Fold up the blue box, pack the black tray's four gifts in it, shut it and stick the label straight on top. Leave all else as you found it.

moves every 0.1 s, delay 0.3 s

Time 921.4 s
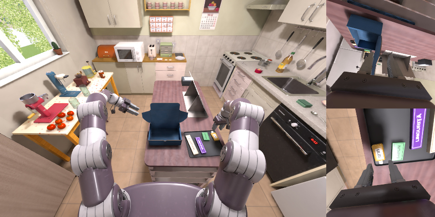C544 R604669369500600501401501489044e578573316 L459641388573568506492500600040e434577323

R468495498499508501500
R470495498499507501500
R477497498499505501500
R488501498500503500500
R496506499
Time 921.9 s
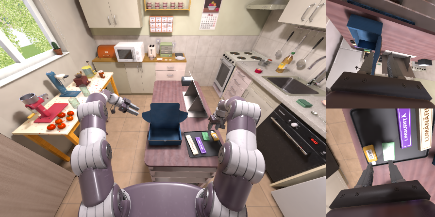C544 R594668369500600500400500498044e572570315 L459641388573568506492500600040e434577323

hold
R500501499
hold
hold
R508498499500498500500
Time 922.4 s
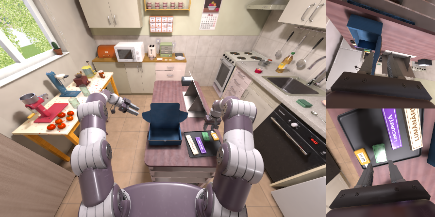C544 R588669369500600500400500503044e569570316 L459641388573568506492500600040e434577323

R517497499500496500500
R527496499500494500500
R531495499500493500500
R529496499500493500500
R523497499500494500500
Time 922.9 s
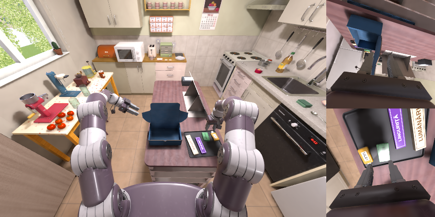C544 R593668369500600500400500499044e571570315 L459641388573568506492500600040e434577323

R512502499
R504505499
hold
R499501499
hold
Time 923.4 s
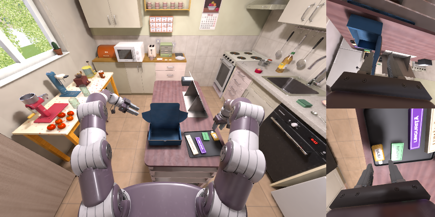C544 R604668369499600500401499489044e577573316 L459641388573568506492500600040e434577323

hold
R492498499500502500500
R483497499500504500500
R473495499500506500500
R468494499500507500500
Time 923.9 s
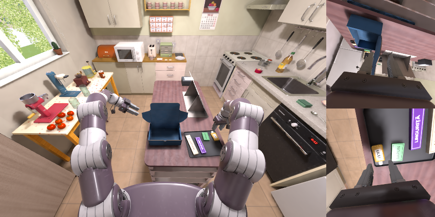C544 R604669369500600500401500490044e578574316 L459641388573568506492500600040e434577323

R470495499500507500500
R477497499500506500500
R488502499
R496506499
hold
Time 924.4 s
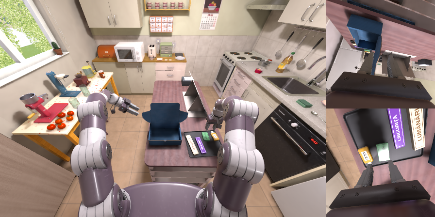C544 R590667369501600500400501501044e571570315 L459641388573568506492500600040e435577323

R500501499
hold
hold
R508498499500498500500
R518497499500496500500
R527496499501494500500
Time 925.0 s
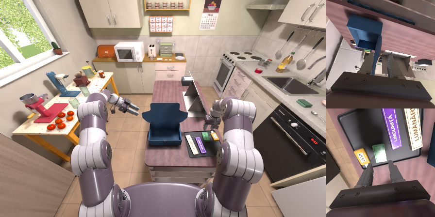C544 R588669369500600499400500503044e569570316 L459641388573568506492500600040e434577323

R531495499501493500500
R529496498500493500500
R523497498500494500500
R512502499
R504505500
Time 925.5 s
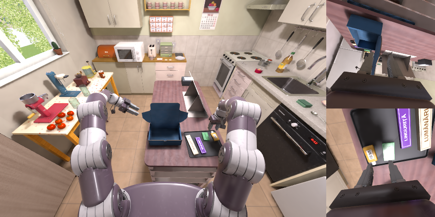C544 R598668369500600500400500495044e574571315 L459641388573568506492500600040e434577323

R500504499
hold
hold
hold
R492498499500502500500
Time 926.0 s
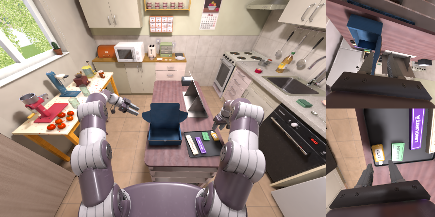C544 R604669369500600500401500489044e578574316 L459641388573568506492500600040e434577323

R483497499500504500500
R473496499500506500500
R468495499500507500500
R470495499500507500500
R477497498500506500500
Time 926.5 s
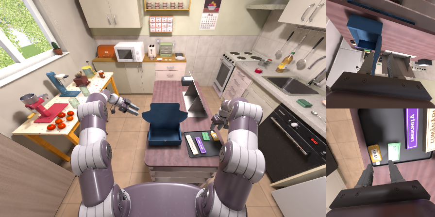C544 R599668369500600500400500493044e576573316 L459641388573568506492500600040e434577323

R487501498
R496505499
R500504500
hold
hold
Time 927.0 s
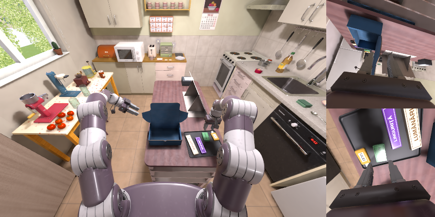C544 R588668369500600500400500503044e569569315 L459641388573568506492500600040e435577323

hold
R508498499500498500500
R517497499500496500500
R527497499500494500500
R531496499500492500500
R529496499500493500500
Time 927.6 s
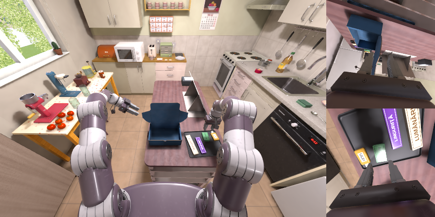C544 R589669369500600500400500502044e570570316 L459641388573568506492500600040e435577323

R523497499500495500500
R512502498500497500500
R503505499
hold
hold
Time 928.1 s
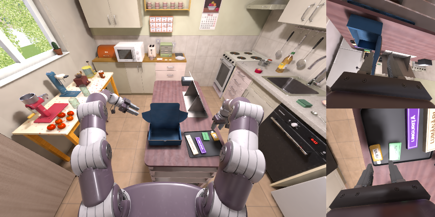C544 R603667369499600499400499490044e577573316 L459641388573568506492500600040e434577323

R500499499
hold
R498499499
R491498499500502500500
R483497499500504500500
R474496499500506500500
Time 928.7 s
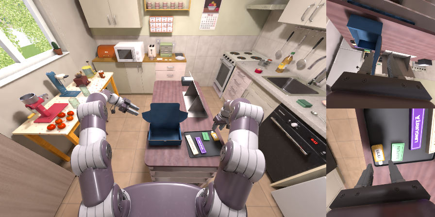C544 R604669369499600499401499489044e578574316 L459641388573568506492500600040e434577323

R469495499500508500500
R471496498500507500500
R477497499500505500500
R487501499500503500500
R496506498
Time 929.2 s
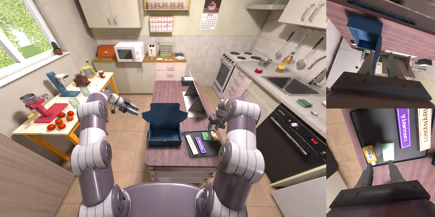C544 R594668369500600500400500498044e572571316 L459641388573568506492500600040e434577323

hold
R501501499
hold
hold
R508498499501498500500
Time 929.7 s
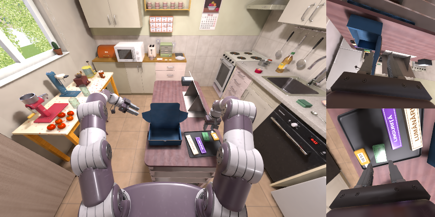C544 R588669369500600500400500503044e569570316 L459641388573568506492500600040e434577323

R517497499501496500500
R526496499501494500500
R531495499501493499500
R530495499501493499500
R523497499500494499500
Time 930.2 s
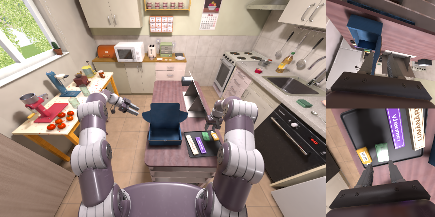C544 R592669369500600500400500500044e571570315 L459641388573568506492500600040e435577323

R513501499
R503506499500499500500
hold
hold
R500499498
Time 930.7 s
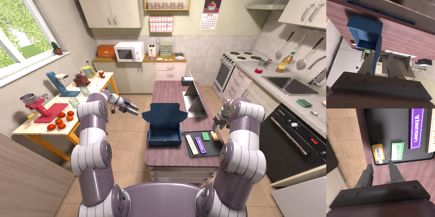C544 R604668369501600501401501489044e577573315 L459641388573568506492500600040e434577323

hold
R498499499
R491498499500502500500
R483497499500504500500
R474496499500506500500
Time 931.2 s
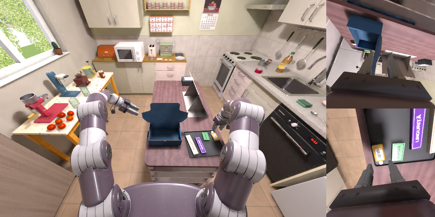C544 R604669369500600501401501489044e578573315 L459641388573568506492500600040e434577323

R468496498499508501500
R470495499499507501500
R477497499499505501500
R488502499
R496506499500501500500
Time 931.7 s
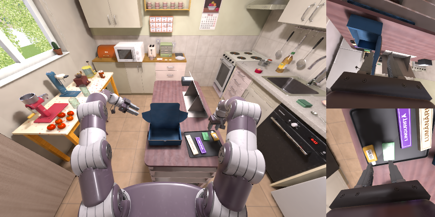C544 R594668369500600501400500498044e572570315 L459641388573568506492500600040e434577323

R500504499
hold
hold
hold
R508498499500498500500
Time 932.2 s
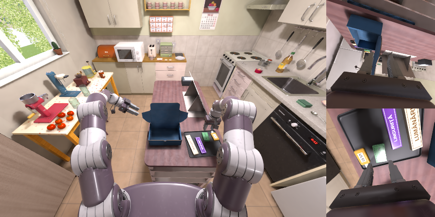C544 R588669369500600500400500503044e569570316 L459641388573568506492500600040e434577323

R517497499500496500500
R527496499501494500500
R532496499501492500500
R529496499501493499500
R523497499501495499500
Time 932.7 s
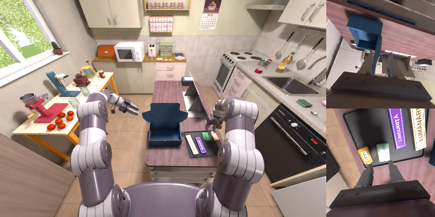C544 R593668369500600500400500499044e571570316 L459641388573568506492500600040e434577323

R512501499
R503505499
R500504499
hold
hold
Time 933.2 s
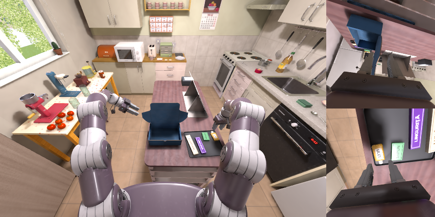C544 R604668369500600501401500489044e577573315 L459641388573568506492500600040e434577323

hold
R492498499500501500500
R482497499500504500500
R473495499500506500500
R468495499499507501500
R471495499499507501500
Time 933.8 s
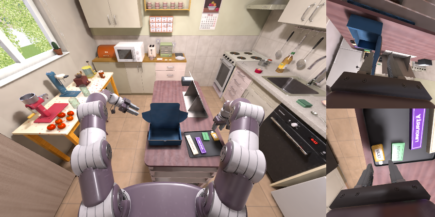C544 R603669369500600501400501490044e577573315 L459641388573568506492500600040e434577323

R477497499499506501500
R487501498
R496506498
R500504499500500500500
R501501500
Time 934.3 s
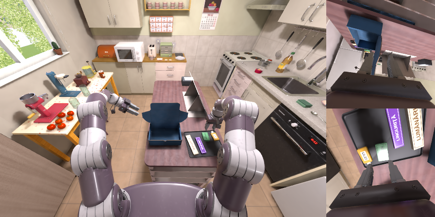C544 R589667369500600500400500502044e570569315 L459641388573568506492500600040e435577323

hold
hold
R508498499501498500500
R517497499501496500500
R526496499501494500500
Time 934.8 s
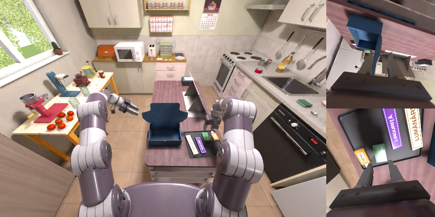C544 R588669369500600499400500503044e569570316 L459641388573568506492500600040e434577323

R531495499501493499500
R529495499501493499500
R523497499501494499500
R513501499
R504506499
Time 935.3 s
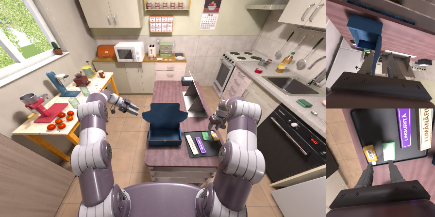C544 R598668369500600501400500495044e574571315 L459641388573568506492500600040e434577323

hold
R499501499
R499499499500500500500
hold
hold
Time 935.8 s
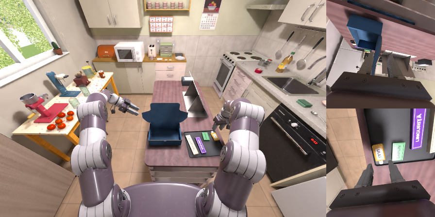C544 R604669369501600502401501489044e578573315 L459641388573568506492500600040e434577323

R491498499500502500500
R482497499499504500500
R473496498499506500500
R468496498499507501500
R470495499500507501500
R476497498499506501500
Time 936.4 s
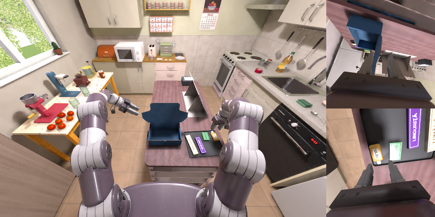C544 R601668369501600501400501492044e575572315 L459641388573568506492500600040e434577323

R487501498
R496506499
hold
hold
hold
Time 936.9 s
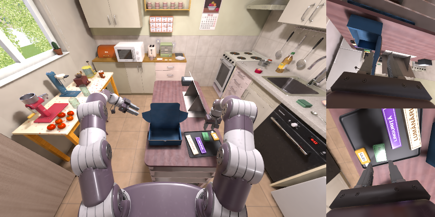C544 R588667369500600499400500503044e569569315 L459641388573568506492500600040e435577323

hold
R508498499501498500500
R518497499501496500500
R527496499500494500500
R532496498500492500500
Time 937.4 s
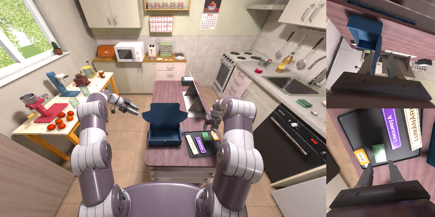C544 R588669369500600499400500502044e569570316 L459641388573568506492500600040e434577323

R530496498500493500500
R523497499500494499500
R512502499
R503505499
R500504499
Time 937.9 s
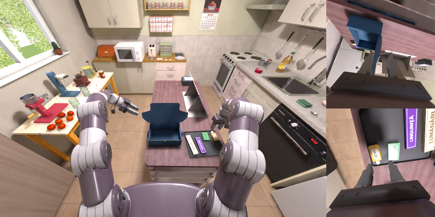C544 R602667368499600500400499491044e576572315 L459641388573568506492500600040e434577323

hold
hold
hold
R491498499500502500500
R482497499500504500500
R473496499500506500500
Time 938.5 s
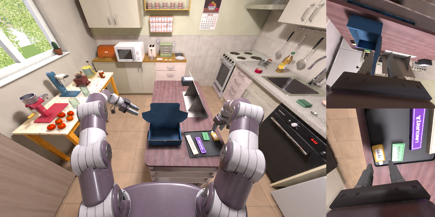C544 R604669369500600500401500489044e578574316 L459641388573568506492500600040e434577323

R469495499500508500500
R471495499500507500500
R477496499500505501500
R487501499500503501500
R496506499
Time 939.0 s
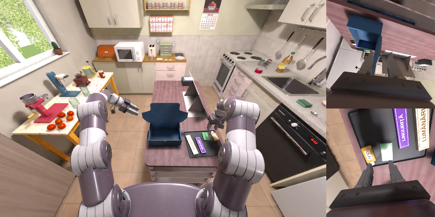C544 R593668369501600500400501499044e572571315 L459641388573568506492500600040e434577323

R500505499
hold
hold
hold
R508498499500498500500
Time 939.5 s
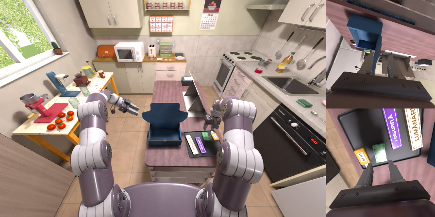C544 R588669369500600500400500502044e569570316 L459641388573568506492500600040e434577323

R517497499500496500500
R526496498500494500500
R531495498500492500500
R529496498501493500500
R522497499501495500500
R512501499500497499500
